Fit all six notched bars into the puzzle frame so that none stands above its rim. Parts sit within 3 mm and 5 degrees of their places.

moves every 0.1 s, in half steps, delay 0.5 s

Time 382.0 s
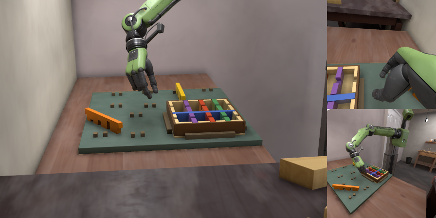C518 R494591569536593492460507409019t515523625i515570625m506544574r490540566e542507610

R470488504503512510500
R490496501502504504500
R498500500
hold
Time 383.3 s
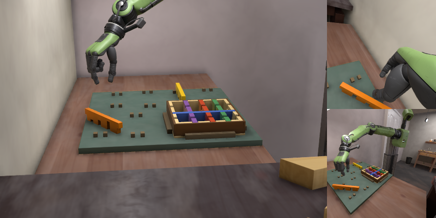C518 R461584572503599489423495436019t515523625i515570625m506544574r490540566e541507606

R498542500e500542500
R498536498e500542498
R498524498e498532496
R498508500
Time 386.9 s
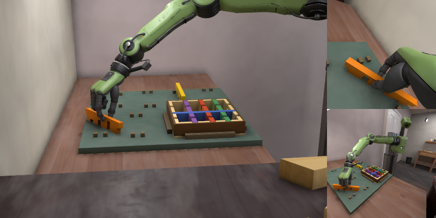C518 R461612572494600493423491437000t523538626i521563624m506544574r490540566e541528608

R498440502491494485500
R500440500493496487500
R500442500495496488500
R500444500495496490500
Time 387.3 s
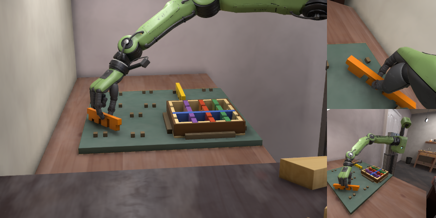C518 R461608572499600490423493436000t524538625i521563624m506544574r490540566e541528607

R500456500496498494500
R500468500498498496500
R502484500
hold
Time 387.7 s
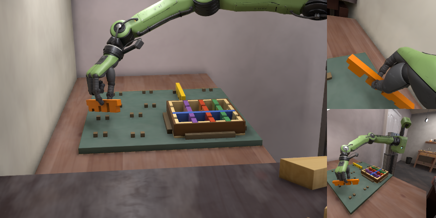C518 R461597572508599485425496434000t524538625i521563624m506544574r490540566e541526606

hold
B499500500
B492500506
B478500518
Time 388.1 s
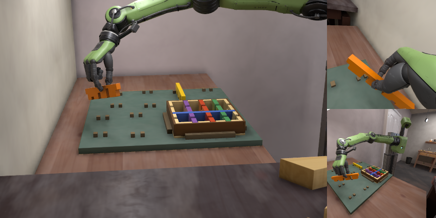C518 R461587572514597482426499432000t524538625i521563624m506544574r490540566e540524603

B463499530
R504494504 B452498538
R504496502 B445498542
B443498543
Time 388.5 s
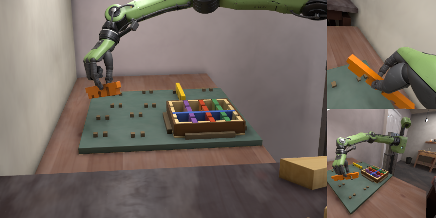C518 R461587572515597483427499432000t524538625i521563624m506544574r490540566e541524603

B446498543
B454498538
B465499528
B480500516
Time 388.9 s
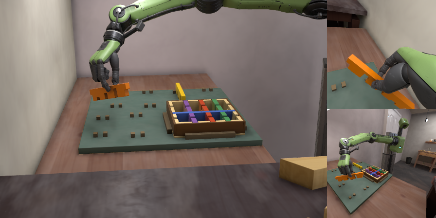C518 R470586567516597484434499425000t524538625i521563624m506544574r490540566e546524607

R498500500 B491500503
B487500489
B472501473
R501496510 B458501460
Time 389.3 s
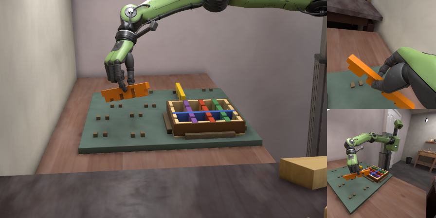C518 R481586564518597486444499417000t524538625i521563624m506544574r490540566e551524612

R502494520498502500500 B454502456
B460501461
B474501474
hold
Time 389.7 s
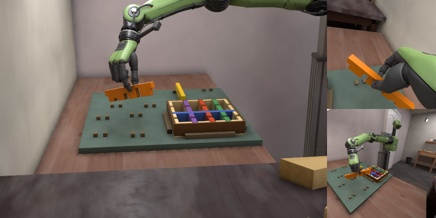C518 R481587570518598487443500418000t524538625i521563624m506544574r490540566e552524623

R499502486
hold
hold
hold
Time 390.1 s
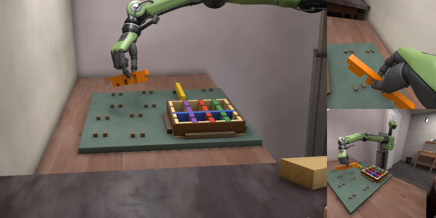C518 R479586616516597483433499426000t524538625i521563624m506544574r490540566e555524655

R502498502
hold
hold
hold
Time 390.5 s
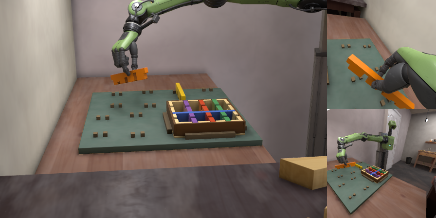C518 R479587616516597484433499426000t524538625i521563624m506544574r490540566e555524655

hold
hold
R500488500e500490500
R500474500e500474500
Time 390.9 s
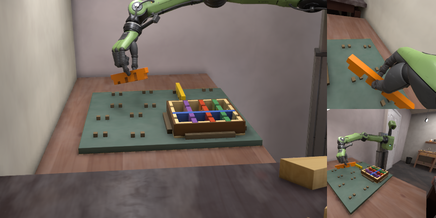C518 R479587616516597484433499426000t524538625i521563624m506544574r490540566e555524654

R502460500e500462500
R504450500e500456498
R502444500e500454498
R502448500e500454498
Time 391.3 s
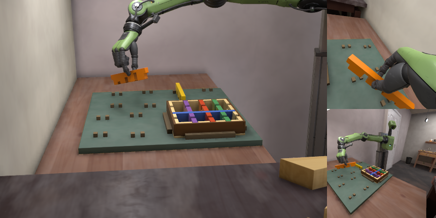C518 R479587617516597484433499426000t524538625i521563624m506544574r490540566e555523654

R502454500e500456500
R502456500e500456500
R502456500e500456500
R502454500e500456500
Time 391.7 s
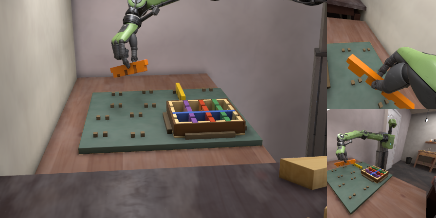C518 R479577617516597484433499426000t524538625i521563624m506544574r490540566e555514654

R502456500e500456500
R502464500e500458502
R502478500e500470502
hold
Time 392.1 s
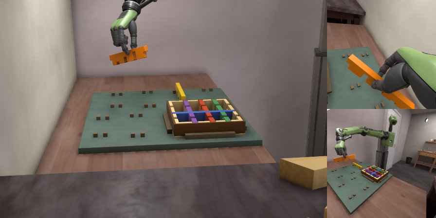C518 R479568617517597484433499426000t524538625i521563624m506544574r490540566e555506654

hold
hold
hold
hold
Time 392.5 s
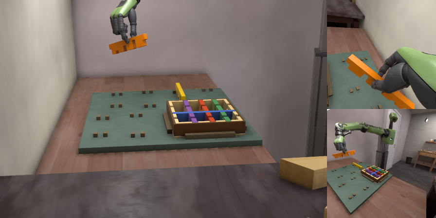C518 R479559617516597484433499426000t524538625i521563624m506544574r490540566e555496654

R498506496498504502500
R493514493496508504500
R489524489491512507500
R483532483487516513500
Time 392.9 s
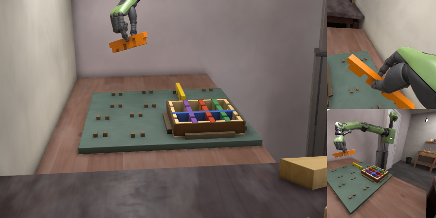C518 R479558617516597484433499426000t524538625i521563624m506544574r490540566e555495654

R482538478485522517500
R484540475483526517500
R488538475483528517500
R492536475485528517500
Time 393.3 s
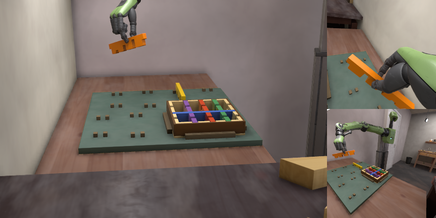C518 R478560616513597481430496429000t524538625i521563624m506544574r490540566e555496656

R496532478487530517500
R500528478487530517500
R504522480489530515500
R508520481491532513500
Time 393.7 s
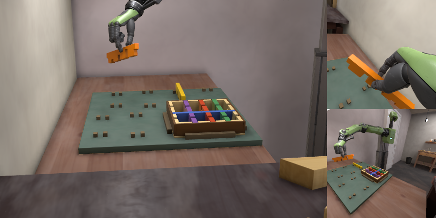C518 R474569610498595469420480443000t524538625i521563624m506544574r490540566e556500663

R511516483491534513500
R513514483491534511500
R517510483493536507500
R517506483496536506500
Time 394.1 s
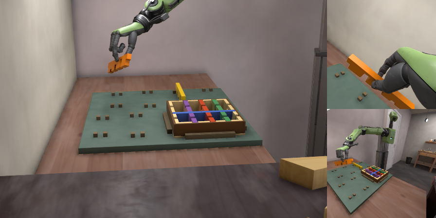C518 R472575605481591462414466462000t524538625i521563624m506544574r490540566e557506667

R517502483496534502500
R519500487498528500500
R515498491500520500500
R510496495500514500500
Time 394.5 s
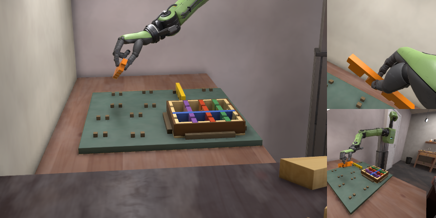C518 R474579601462585464411456491000t524538625i521563624m506544574r490540566e561521670

hold
R502500500
hold
hold
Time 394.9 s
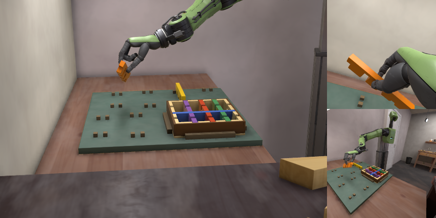C518 R478579598454584472411455511000t524538625i521563624m506544574r490540566e563529667

R500498498e498502502
R500492498e498494502
R500478500e500480500
R500462500e500462500
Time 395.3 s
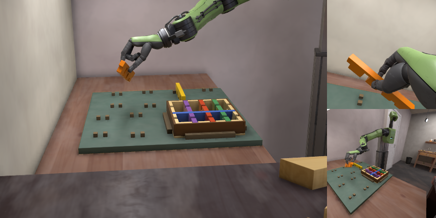C518 R479579598453585474412456516000t524538625i521563624m506544574r490540566e564531666

R502450500e498452502
R502446502e498448504
R502448502e498450502
R502454500e500456500
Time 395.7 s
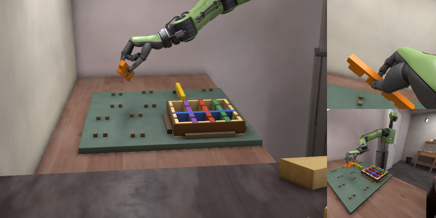C518 R479578597453584474412456516000t524538625i521563624m506544574r490540566e563530666

R500454500e500456500
R500456500e500458500
R502456500e500458500
R502456500e500456500
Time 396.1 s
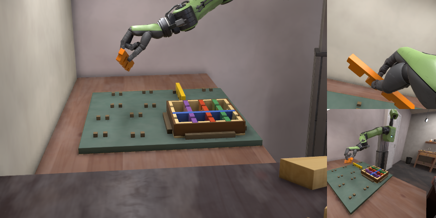C518 R479568597452584474412455516000t524538625i521563624m506544574r490540566e563522666

R500460500e500460500
R500472500e502470498
R502486500e504484500
hold
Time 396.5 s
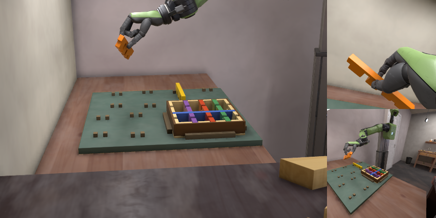C518 R479557597452584474412455516000t524538625i521563624m506544574r490540566e563509666

R500500500
hold
hold
R506504500498506498500
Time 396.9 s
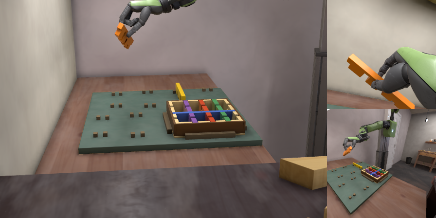C518 R479550598453584474412456516000t524538625i521563624m506544574r490540566e564503666

R512514501496514494500
R524530498493524487500
R534544497491532483500
R545554494492540477500
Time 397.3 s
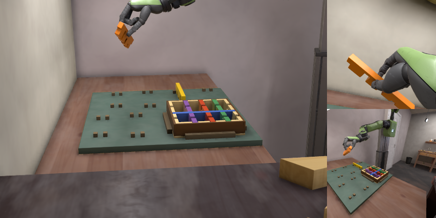C518 R479550598453584474412456516000t524538625i521563624m506544574r490540566e564503666

R553560490492546471500
R559562487492546469500
R561560485495546467500
R565556487497546468500
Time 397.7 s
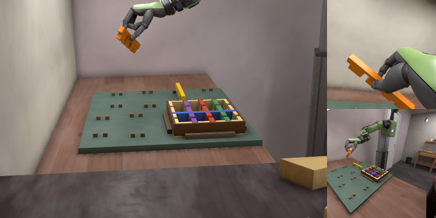C518 R483555598455586477412462530000t524538625i521563624m506544574r490540566e565508664

R567556485499548468500
R569554486498548470500
R574552482500548470500
R580554482504546472500
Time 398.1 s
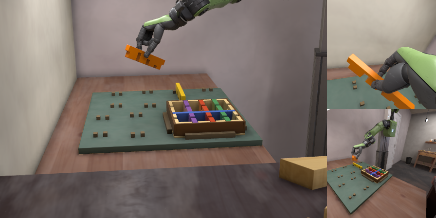C518 R495569596468594485422483560000t524538625i521563624m506544574r490540566e572521651

R580554482506544474500
R575552486506538480500
R567544487505532486500
R549534492505522490500
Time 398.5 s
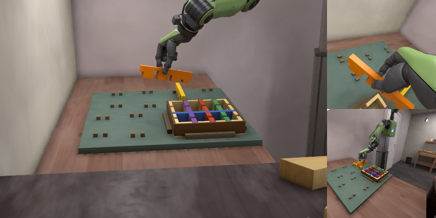C518 R513583592490599492451502587000t524538625i521563624m506544574r490540566e579527630

R531522494502512494500
R514510499502506498500
hold
hold
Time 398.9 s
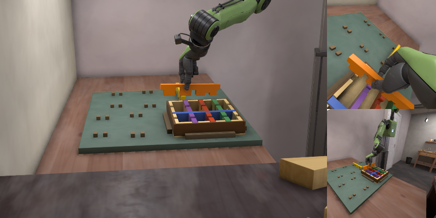C518 R530595589503600497479503598000t524538625i521563624m506544574r490540566e584526616

hold
hold
hold
hold
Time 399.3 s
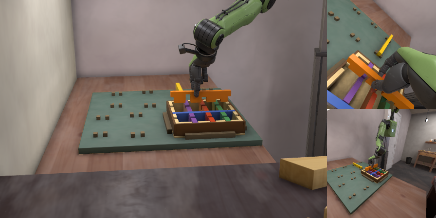C518 R534598588506600499485502599000t524538625i521563624m506544574r490540566e585526613

hold
R498502498498498498500
R498504500498494498500
hold
hold
R500500500
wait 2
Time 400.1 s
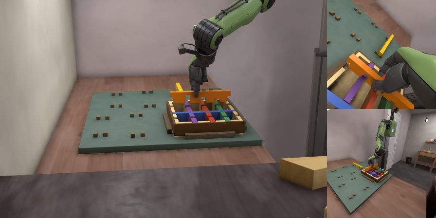C518 R534598588507600498483503598000t524538625i521563624m506544574r490540566e585525613

hold
R500510500e500506498
R500526500e500524498
R502538498e500538498
R500538498e500540498
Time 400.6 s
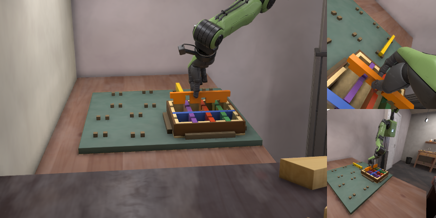C518 R533598588507600498482503598000t524538625i521563624m506544574r490540566e585525613

R500528500e498532500
R500512500e498516500
hold
hold
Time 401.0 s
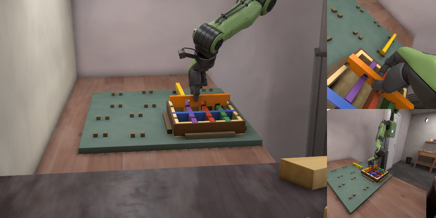C518 R534604588507600498482503598000t524538625i521563624m506544574r490540566e585530612

hold
hold
R500504500
R500512500e500510498
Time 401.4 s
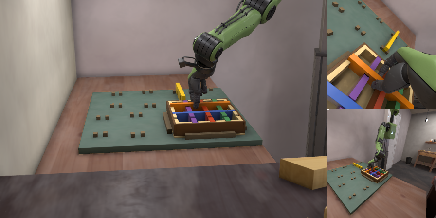C518 R534607588507600498482503598000t524538625i521563624m506544574r490540566e585534613

R500516500e500520500
R500514500e500518500
hold
hold
R500502500
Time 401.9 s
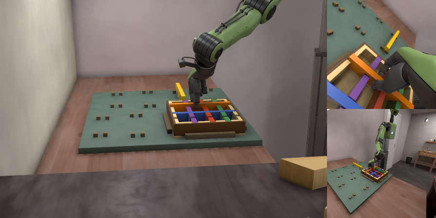C518 R534608588507600498482503598000t524538625i521563624m506544574r490540566e585534612

hold
hold
Rt499501499i500495498
Rt500501500i500499500
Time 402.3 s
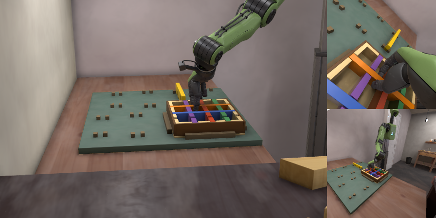C518 R534610588507600498482503598000t524538625i521562624m506544574r490540566e585537613

Rt500499500i500502500
R498500498t500498500i500503501
R496488500502498498500t500497499i501504500
R494474505504496496500t498490500i500509501
R484460519506486495500t495487500i497509501
R473450534509476493500t493490500i496505501
R468450552513466489500i496500500
R467458566515458485500t497499499i497497499
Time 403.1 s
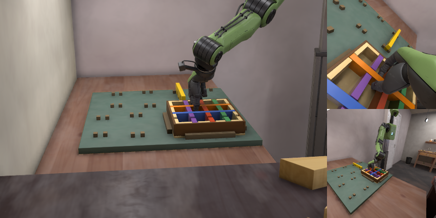C518 R533610588507600498482503598004t524536625i521565625m506544574r490540566e585537613

R472474574519452484500t498500499i497496499
R480486577521450484500i498498500
R488496577523450484500
R494500576523452486500
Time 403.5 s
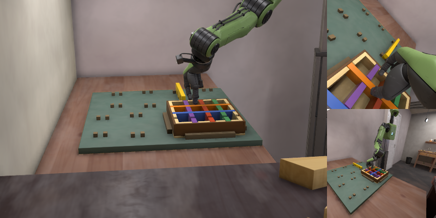C518 R530602592511599503472500596020t519524625i519574626m506544574r490540566e582537618

R496500574525454486500
R496498572527454484500
R498496570529454484500
R498496568529454484500
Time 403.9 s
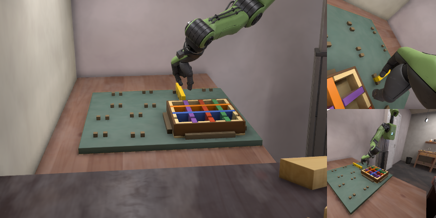C518 R524596608518596522440492580019t516523624i515571625m506544574r490540566e579539633

R498502568529454484500
R503510566527454484500
R505518561523458486500
R506522553519466486500
